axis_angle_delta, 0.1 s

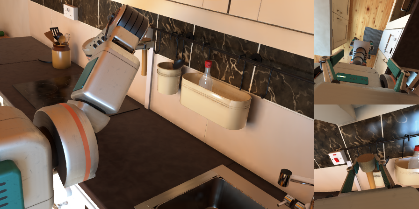R 489 -847 432, 11 -99 -2, -99 -11 0, 51. L 339 -48 450, 0 0 -100, 0 -100 0, 144. Camera -613 28 784, 68 -60 -41, -63 -77 9

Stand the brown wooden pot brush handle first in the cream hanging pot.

right position: -1.5 -3.0 3.7; rotation: -0.99 -0.15 0.01 1.1; gripper: 4.1
left position: 0.0 0.0 0.0; rotation: 0.56 -0.83 -0.04 0.1
